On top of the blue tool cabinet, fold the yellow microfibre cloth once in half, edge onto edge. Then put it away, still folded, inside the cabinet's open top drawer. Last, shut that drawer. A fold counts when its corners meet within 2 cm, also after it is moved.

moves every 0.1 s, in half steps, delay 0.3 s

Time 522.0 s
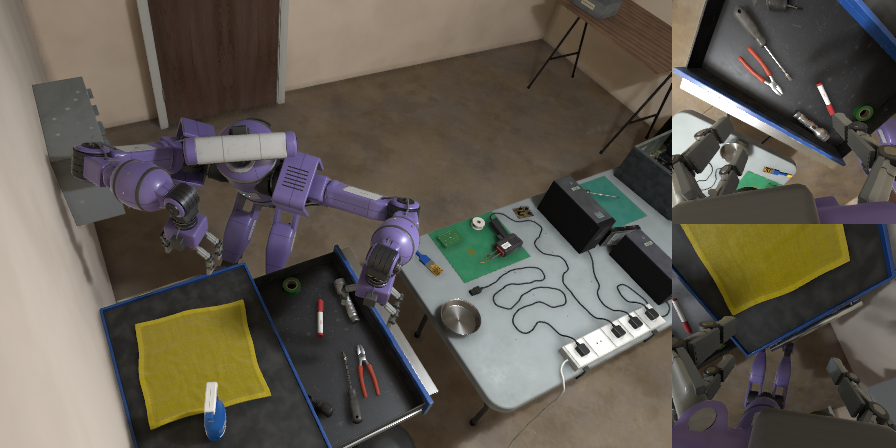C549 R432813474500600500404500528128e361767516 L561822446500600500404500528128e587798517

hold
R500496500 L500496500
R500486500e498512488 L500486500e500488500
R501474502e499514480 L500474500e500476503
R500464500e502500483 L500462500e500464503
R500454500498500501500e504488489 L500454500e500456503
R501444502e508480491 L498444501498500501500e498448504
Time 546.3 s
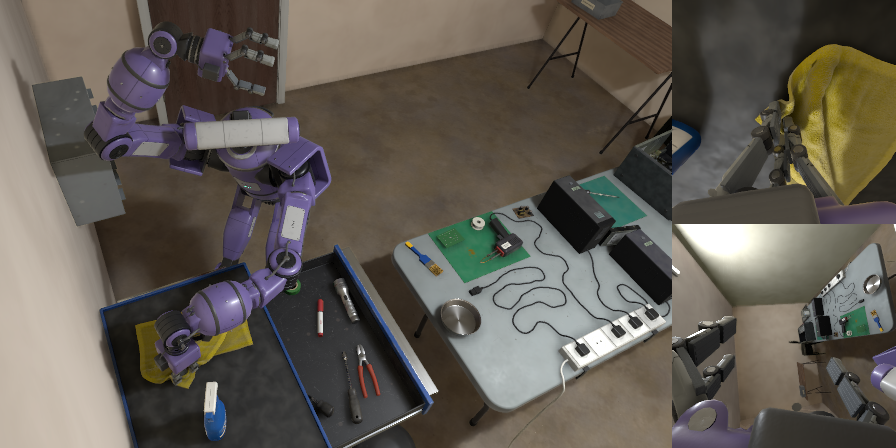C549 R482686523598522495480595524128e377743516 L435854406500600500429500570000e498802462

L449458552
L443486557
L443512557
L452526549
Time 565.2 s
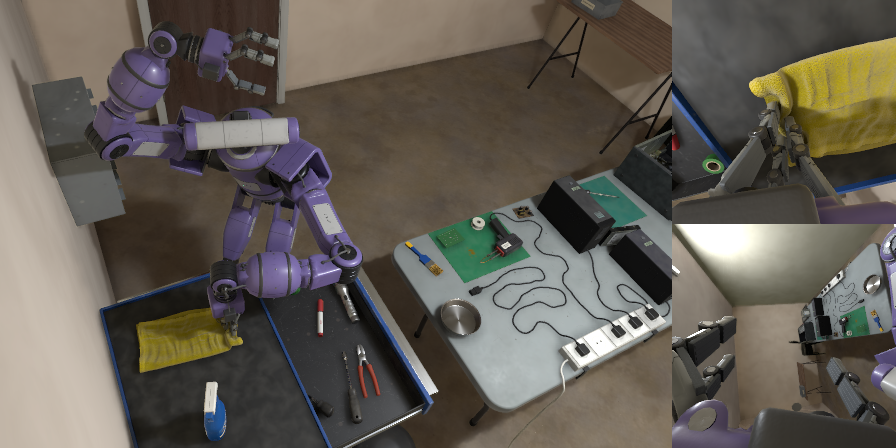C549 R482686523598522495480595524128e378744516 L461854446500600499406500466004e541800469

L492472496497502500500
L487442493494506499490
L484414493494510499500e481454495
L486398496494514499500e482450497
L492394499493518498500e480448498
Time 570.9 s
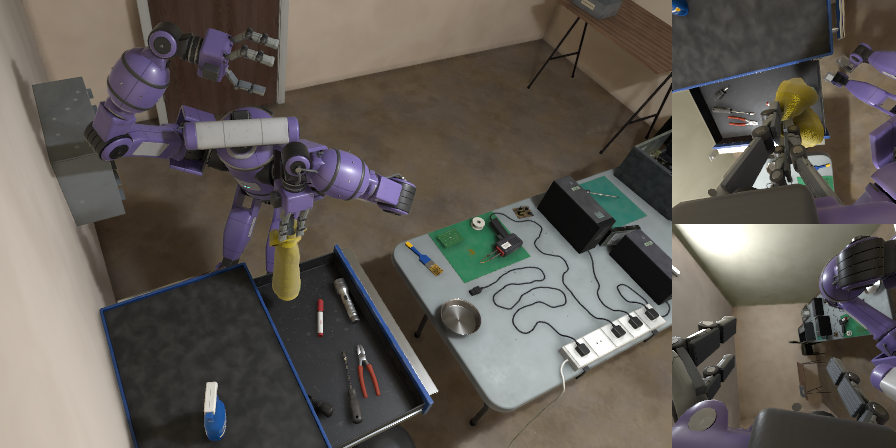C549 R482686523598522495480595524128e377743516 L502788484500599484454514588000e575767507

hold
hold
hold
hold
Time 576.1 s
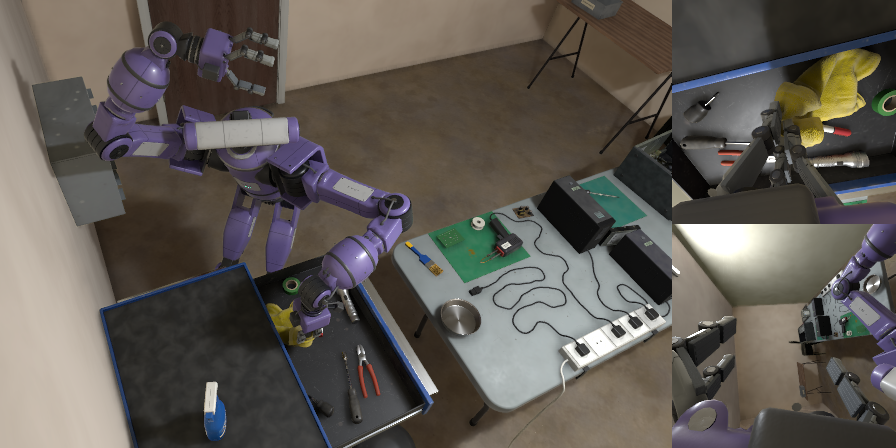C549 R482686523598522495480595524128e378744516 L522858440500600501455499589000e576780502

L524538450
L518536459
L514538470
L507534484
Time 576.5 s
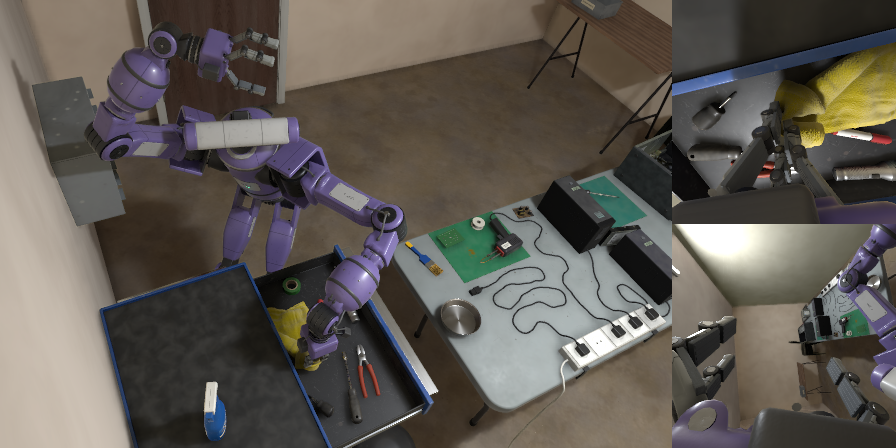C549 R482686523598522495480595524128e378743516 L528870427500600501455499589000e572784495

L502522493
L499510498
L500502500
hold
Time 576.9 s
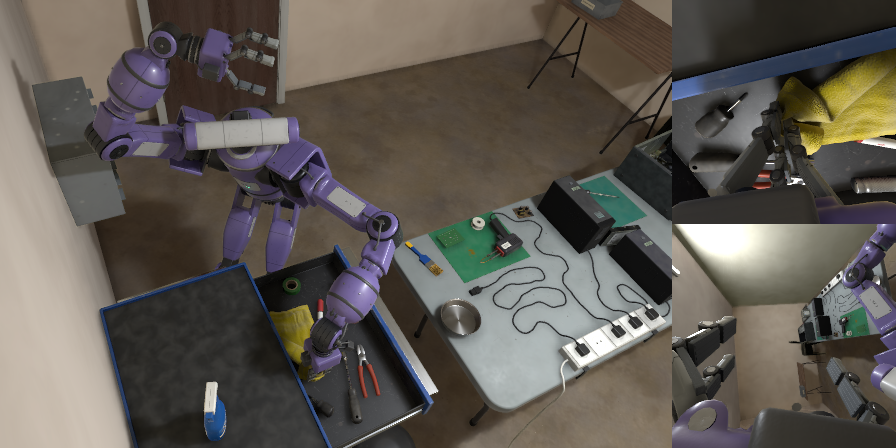C549 R482686523598522495480595524128e377744516 L531877422500600501455499589000e570788491

hold
hold
hold
hold
L503500495500500500520
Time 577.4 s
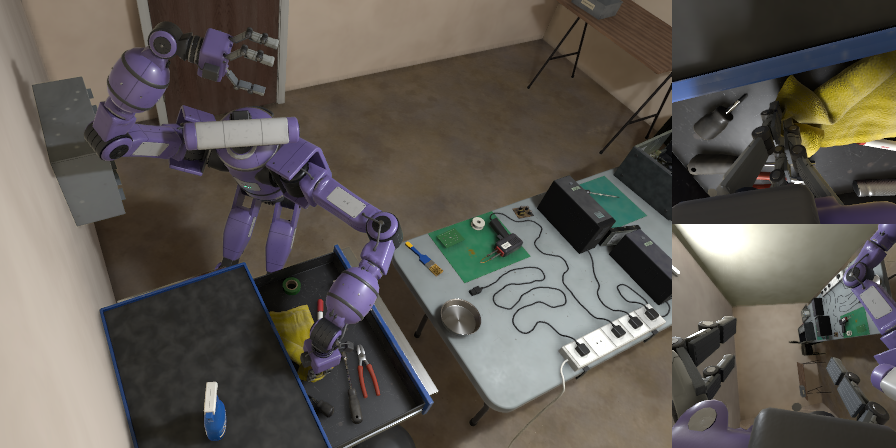C549 R482686523598522495480595524128e378744516 L531878422500600500455500589000e569788491

L506500488500500500540
L507502484
L509500482500502500540
L507498484500502500531
L506494488500500500500
L505482491
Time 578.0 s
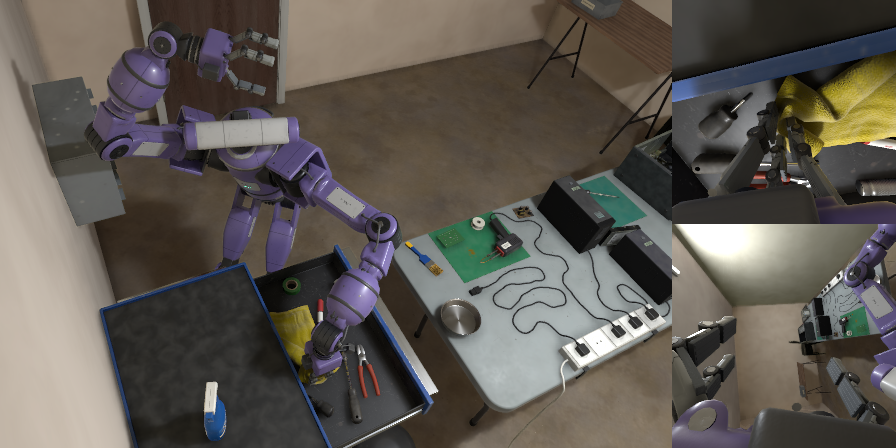C549 R482686523598522495480595524128e378744516 L532878420500600500454500589015e569789490

L503468495
L502456499
L497448503
L495450504e502476509
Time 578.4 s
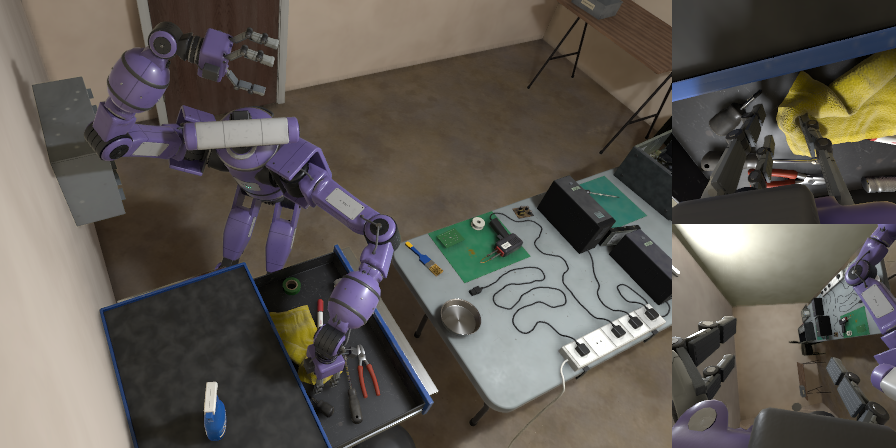C549 R482686523598522495480595524128e378744516 L533876417500600500455500589046e568789489

L498460504e501484504
L500478503e503496503
Le500498500
hold
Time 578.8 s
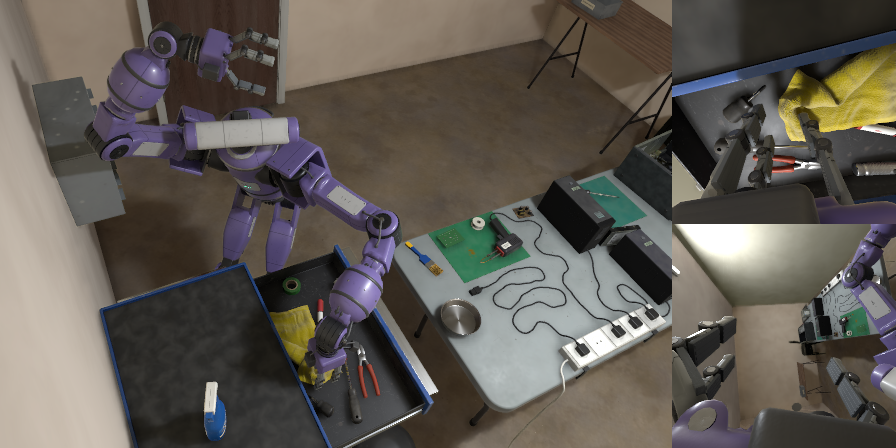C549 R482686523598522495480595524128e378744516 L533866417500600500455500589046e569785491

hold
L500500500500494500503
L498500501500484500508
L497500503500472500500
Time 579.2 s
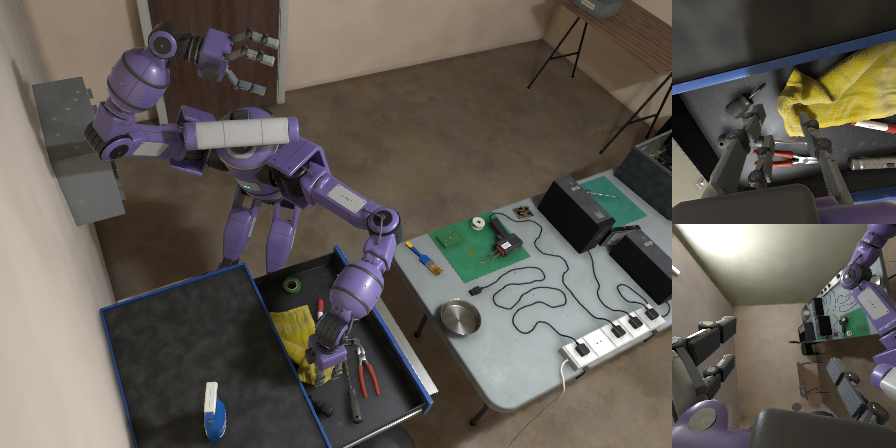C549 R482686523598522495480595524128e377744516 L533863417500600500455500589046e569784491

L497500505500460500515
L497502505500454500500
L497502505500452500513
L495502507500452500500
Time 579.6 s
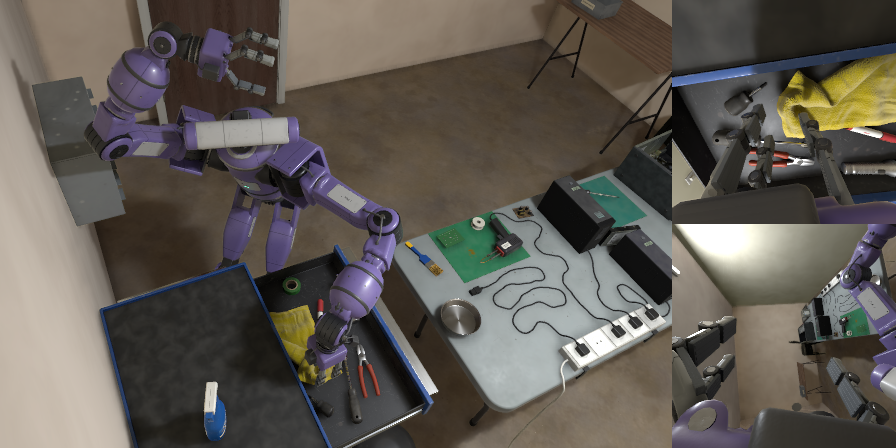C549 R482686523598522495480595524128e377744516 L533863417500600500448500585046e569784491

L495504507500452500506
L497504505500452500500
L497506505500452500507
L495508507500452500500
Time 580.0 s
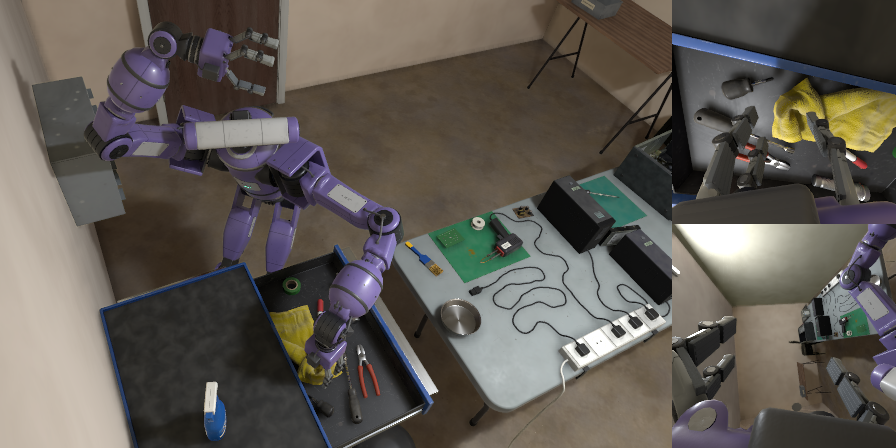C549 R482686523598522495480595524128e377743516 L532863419500600500419500559068e570784492

L495512507500452500507e499498498
L497520505500452500500e497494500
L497530505500454500500e496502495
L497540505500470500500
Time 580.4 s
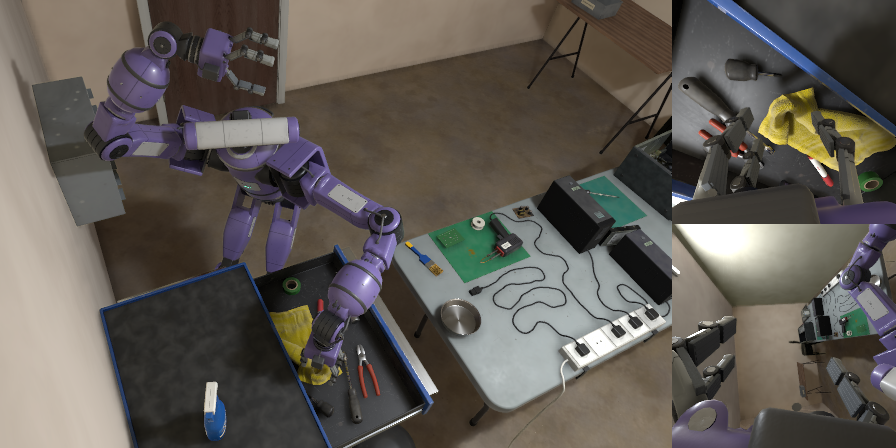C549 R482686523598522495480595524128e377743516 L531865420500600500403500525081e570784492

L498546501500488500500
L500546500
L500540500
L500528500
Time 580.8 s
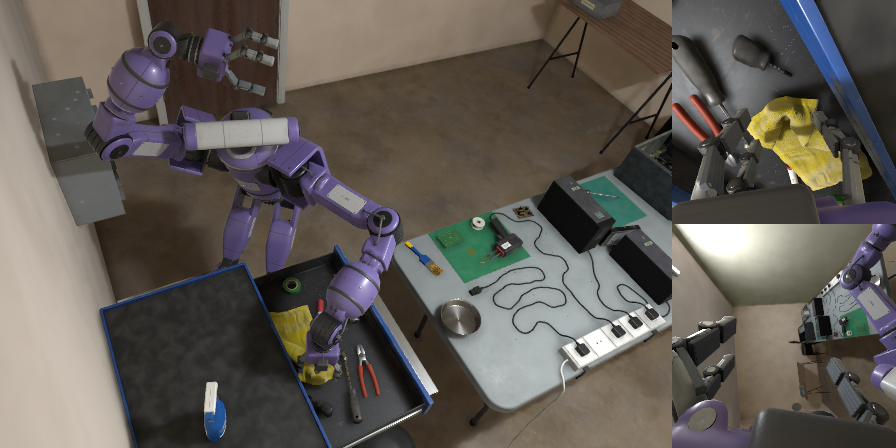C549 R482686523598522495480595524128e378743516 L530871421500600500400500494088e569785492

L501518502
hold
hold
hold
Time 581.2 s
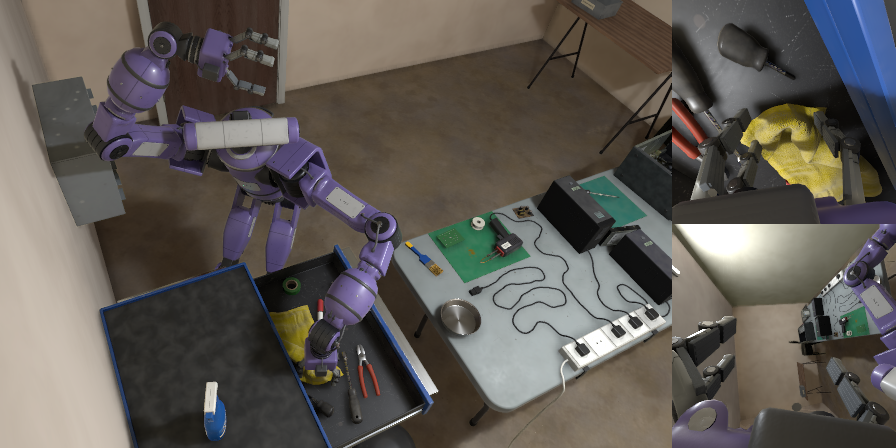C549 R482686523598522495480595524128e378744516 L530880421500600500400500493088e568788490

L500502500
L500506500
L500510500
L500512500
L500512500
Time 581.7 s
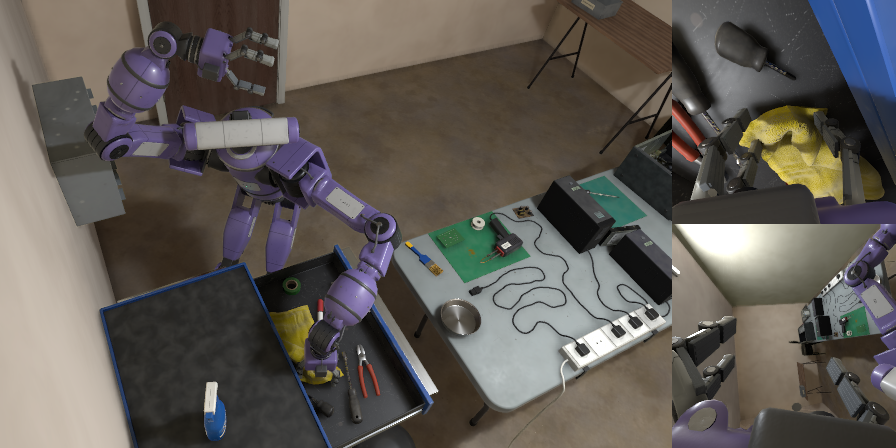C549 R482686523598522495480595524128e378744516 L530880421500600500400500493088e568788490

L500500500
L500500500500500500497
L500502500498500501496
L500502500498500501509
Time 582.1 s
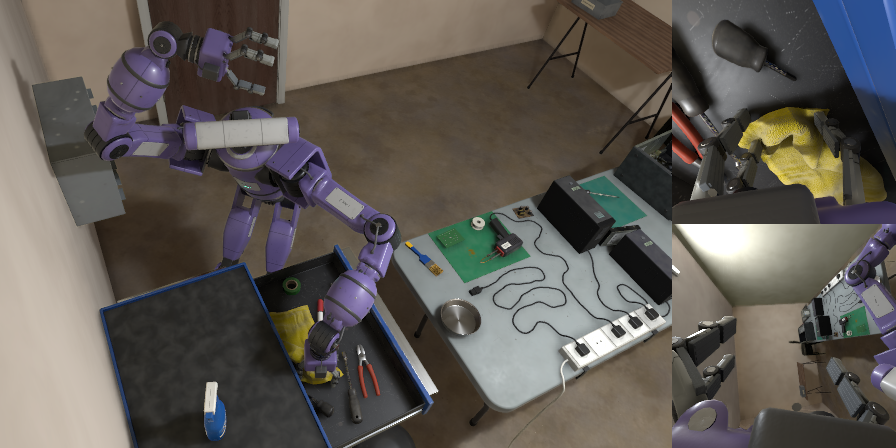C549 R482686523598522495480595524128e378744516 L530882421501600500400501493088e568789489

L500502500
hold
L500504500501500502500
hold
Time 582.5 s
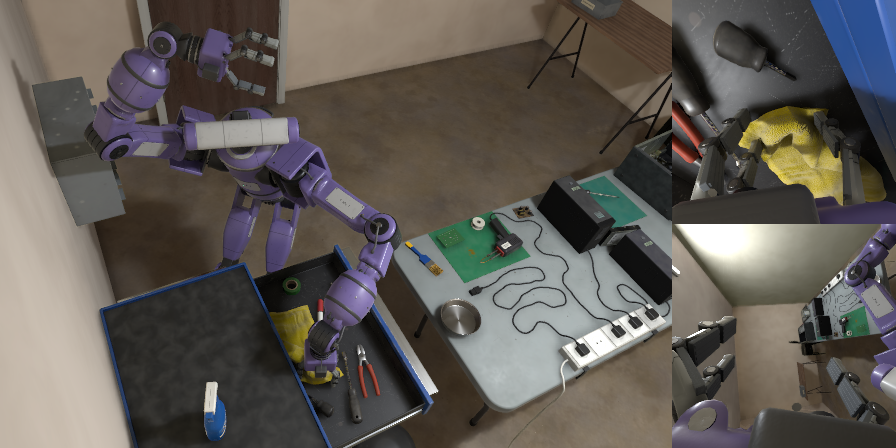C549 R482686523598522495480595524128e378744516 L530881421501600500400501493088e568788490

hold
L500506500
hold
hold
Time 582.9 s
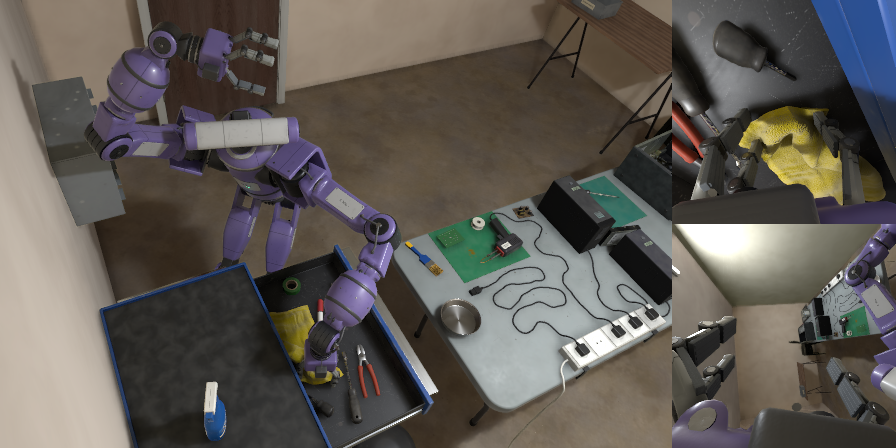C549 R482686523598522495480595524128e378744516 L530881421500600501400500493087e568789489

hold
L500506497
L502508496
L506508488
L509508480
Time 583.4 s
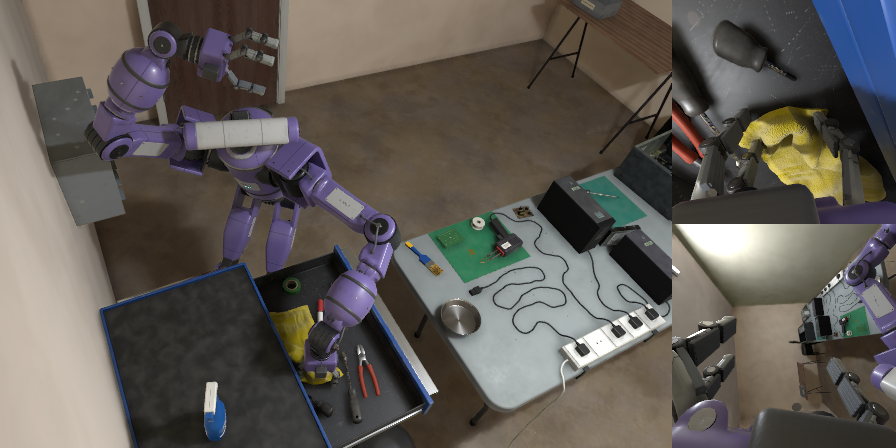C549 R482686523598522495480595524128e378744516 L530881421500600501400501493087e568789489

L513508474
L516508472
L516506472
L516506472
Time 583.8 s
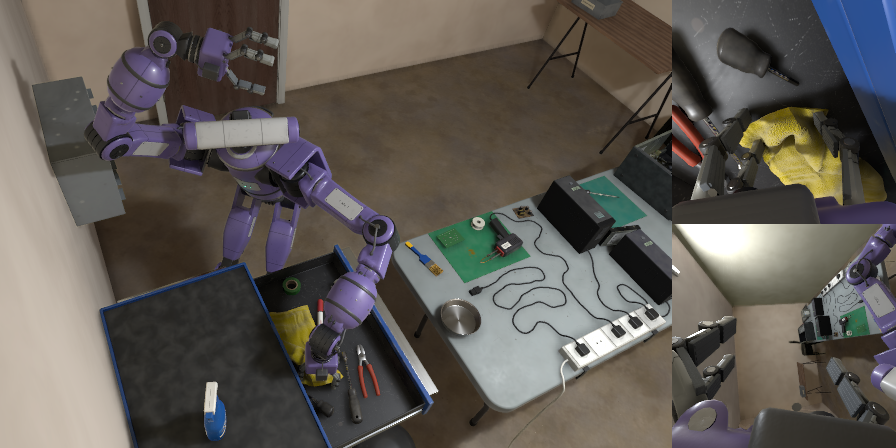C549 R482686523598522495480595524128e378744516 L531882419500600501400500493086e567790488

L514506473
L511504478
L507496489
L505484496
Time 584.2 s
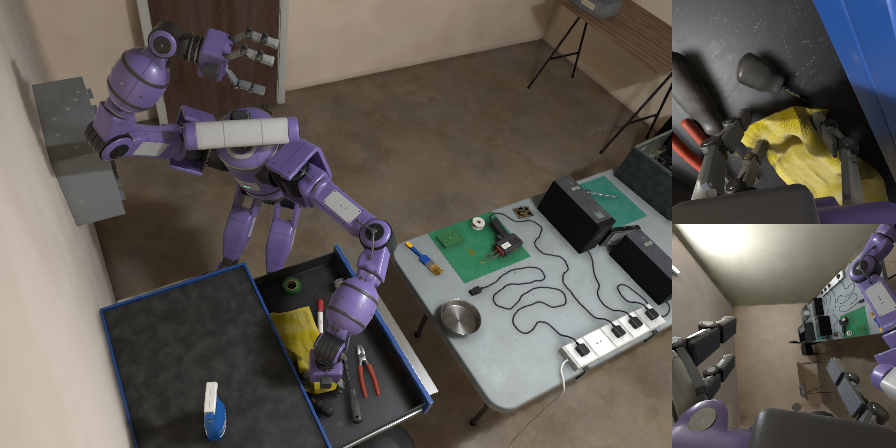C549 R482686523598522495480595524128e378744516 L534882413500600501400500493085e565791486

L503464497
L502446499
L500444500
L500454500
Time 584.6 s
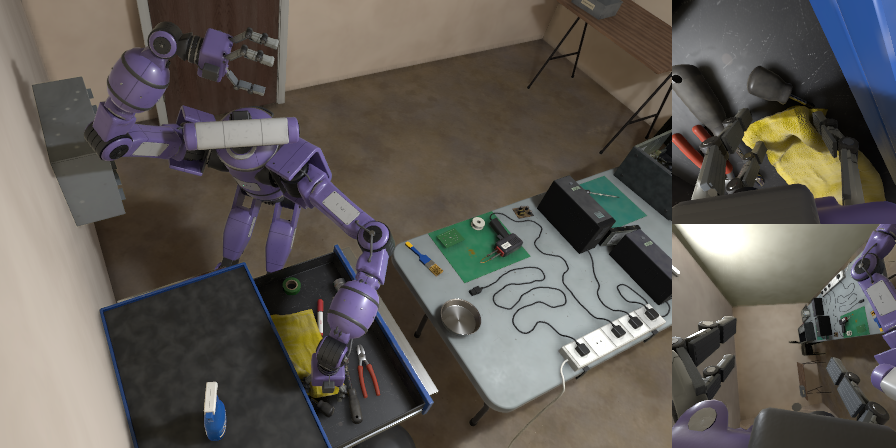C549 R482686523598522495480595524128e378744516 L535880411500600501400500493086e564792485

L499474498
L500492500
hold
hold
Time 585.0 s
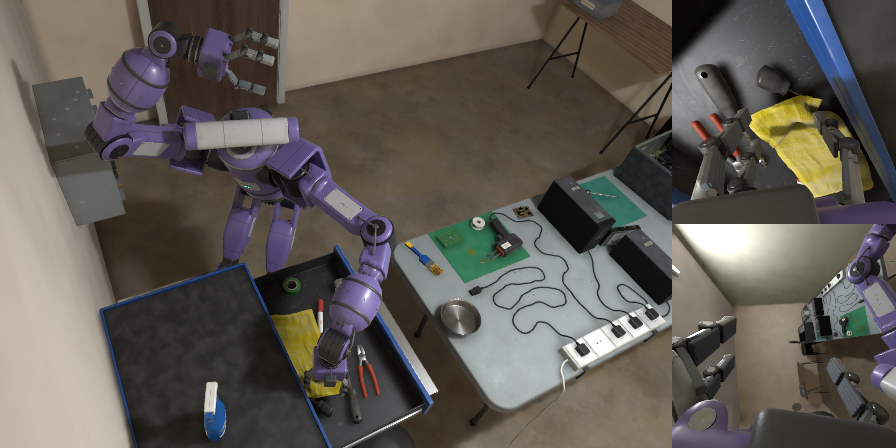C549 R482686523598522495480595524128e378744516 L536870410500600500400500493087e565788487

L505490506
L512474511500498503500
L523452522498496504500
L533436535498494504500
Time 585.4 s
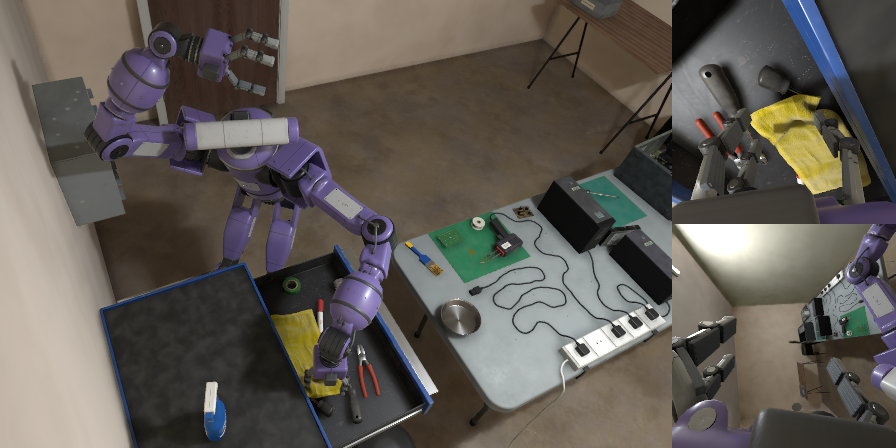C549 R482686523598522495480595524128e378744516 L536868410500600500400500493087e565788487

L545438549498492507500
L555452558499490508483
L565470563499490511500
L569482565499490511460
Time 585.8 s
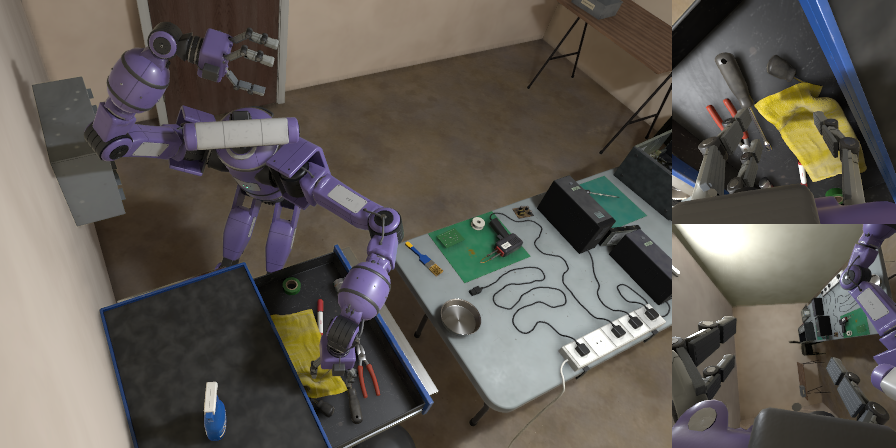C549 R482686523598522495480595525128e378744516 L540859415498600499400498490087e571784494

L571488566499490508460
L571488566499490508460
L571490566499490508460e528490583
L573494567499490508460e526496582
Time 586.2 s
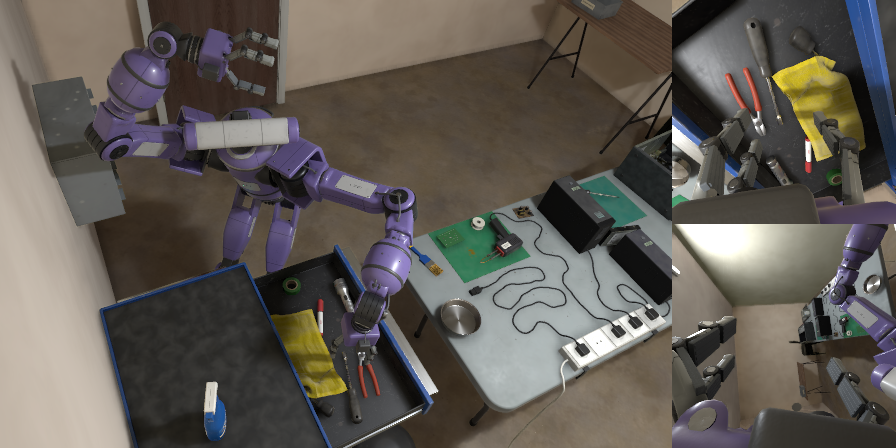C549 R482686523598522495480595524128e378744516 L554851429491600497402490483087e582779511

L570496567498490510460
L570498570498488510460
L567500572500488510460
L564502572499488511464
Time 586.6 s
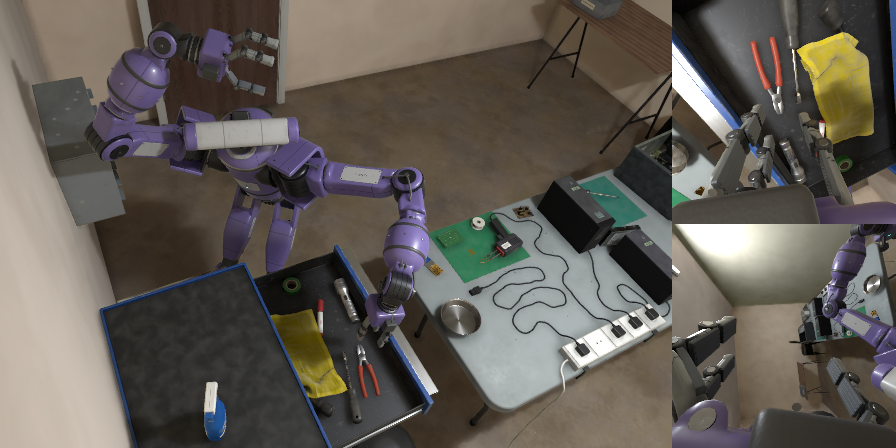C549 R482686523598522495480595524128e378744516 L569849443485599494404484476047e588776530

L561516572499488511500e505504573
L558528571499486511500e504512569
L553538568497486513500
L546540560498488510500
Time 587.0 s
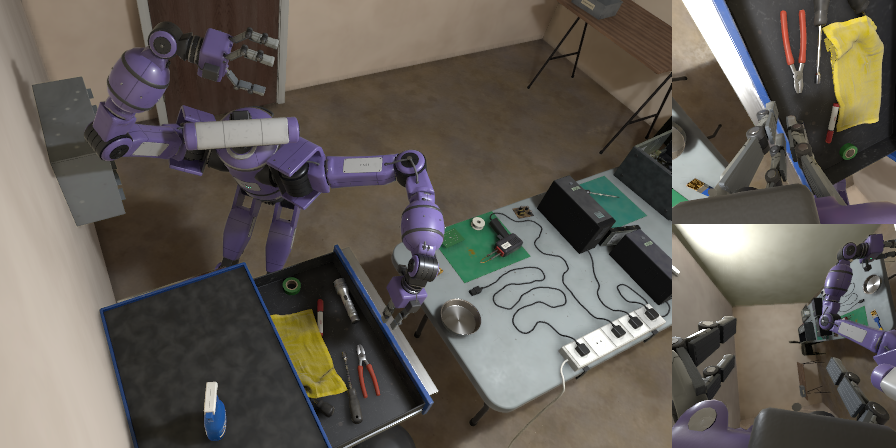C549 R482686523598522495480595524128e378744516 L584849459478597491408476468000e591775547

L532532546498490507500
L520520528499494506500
L509510514
L503504503
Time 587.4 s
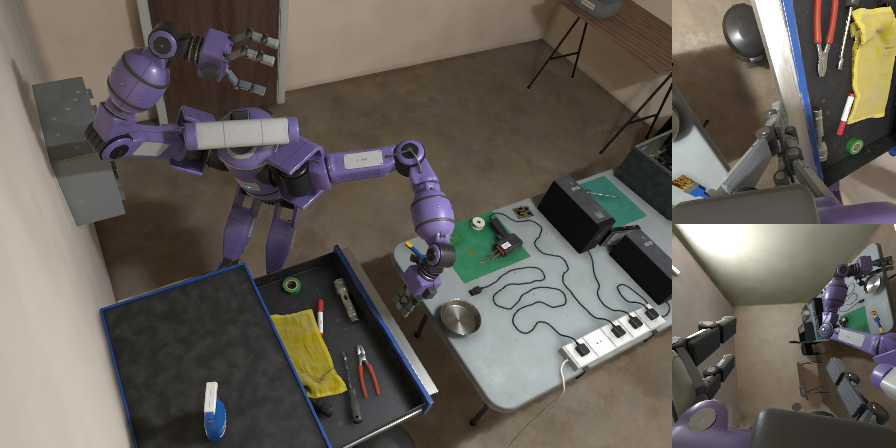C549 R483686523598522495480595524128e378744516 L596856473471595486415467460000e591777561

hold
hold
hold
hold
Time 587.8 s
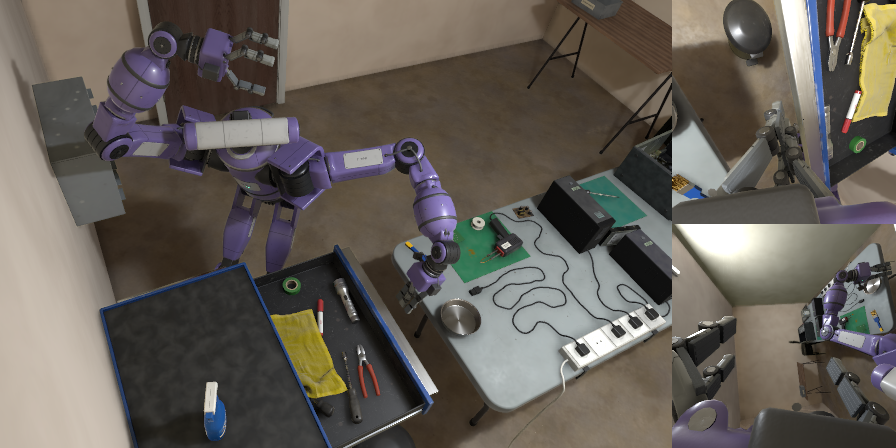C549 R482686523598522495480595524128e378744516 L598859477468594485417465457000e591778563

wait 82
L495488494499504496500
L487472484497512493510
L476452471496522485500
L466442458495532481525
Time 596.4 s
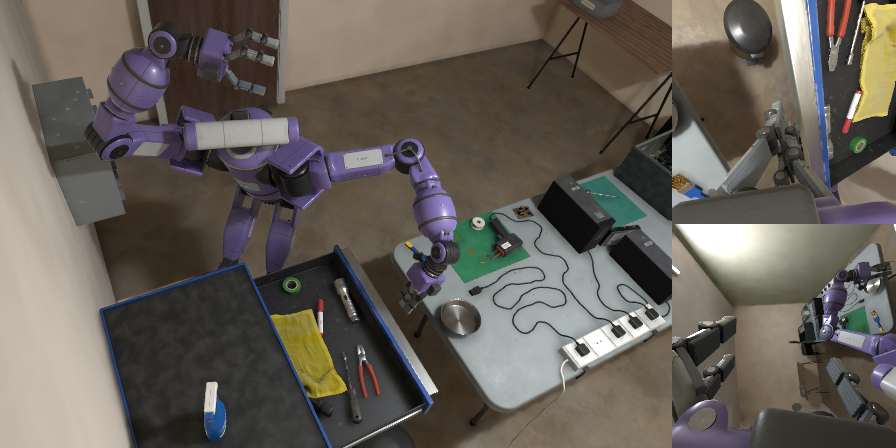C549 R482686523598522495480595524128e378744516 L598859477469594485416465458000e591778563

L460458445492538478500
L458484439493542475540e502498455
L457500434491542474540e503502446
L457502432490542475540e500500443
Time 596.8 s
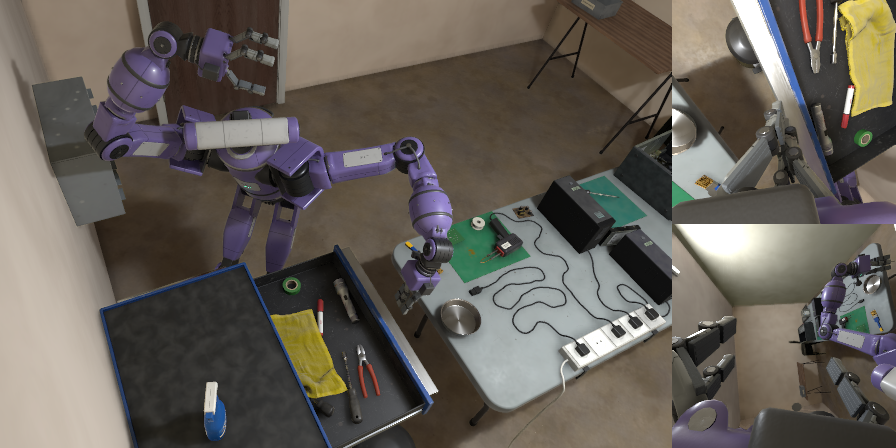C549 R482686523598522495480595524128e378744516 L592848470477596486406475476000e591775561

L454502431490544475535e498500440
L454502431491544474531e495502437
L456502427491542474500e493504434
L457504424493542475505
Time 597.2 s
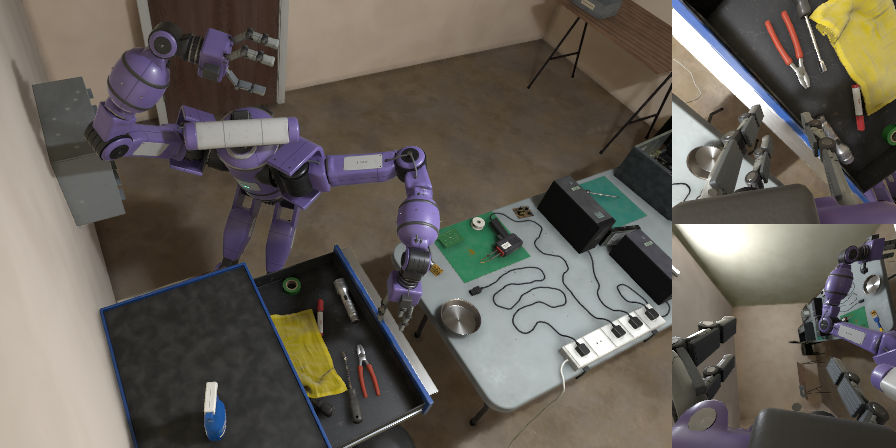C549 R483686523598522495480595524128e378743516 L583848455492599485401493509058e591774550

L457506422490542475500
L460508419490542475500
L463514419491542474500
L465522415491544474500
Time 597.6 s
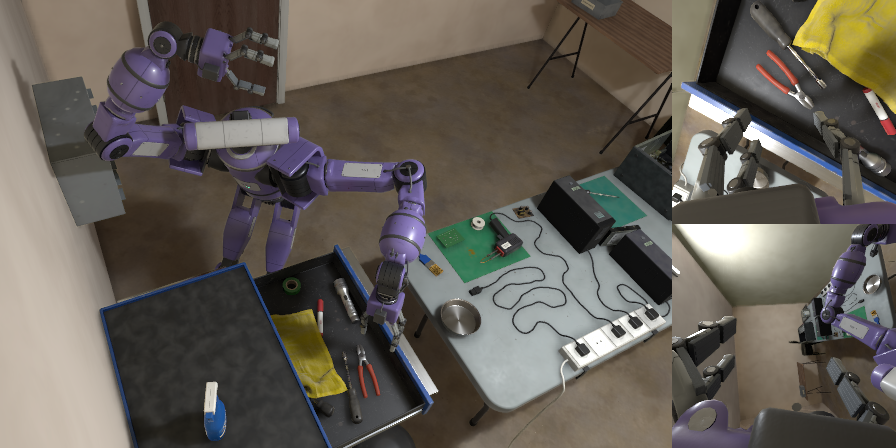C549 R482686523598522495480595524128e378744516 L574848441504598481408511537087e589775535

L465534413490542475500
L466544414490540475500
L467554421492536478500
L469560433493530482500
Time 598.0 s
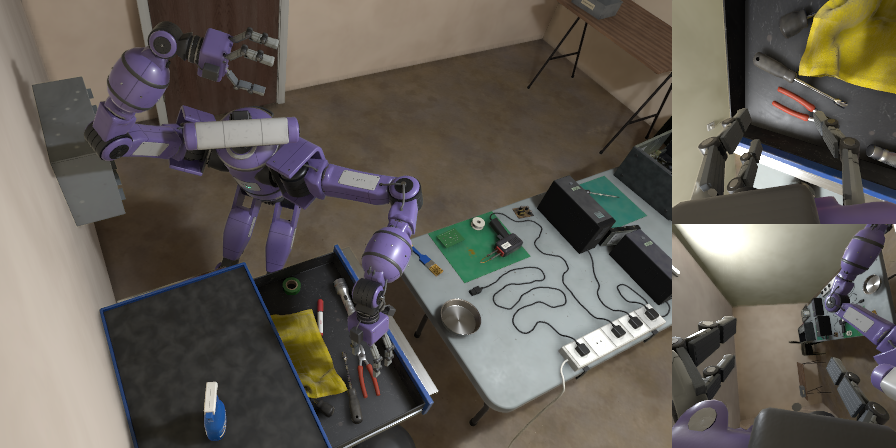C549 R482686523598522495480595524128e378744516 L565852421516594470432533565087e585777519

L476556455493520488500
L485548479495510494500
L494532492497504497500e490504485
L495520497
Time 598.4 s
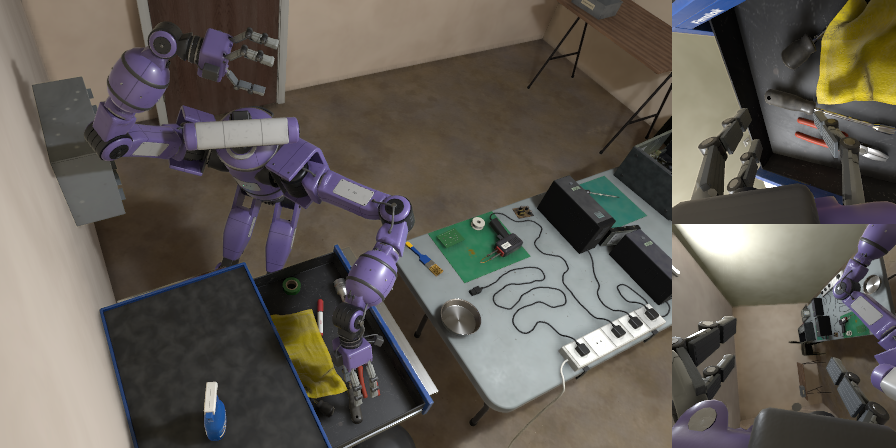C549 R482686523598522495480595524128e378744516 L557864405521589460456545578087e578783504

L497508497
hold
hold
L501500502
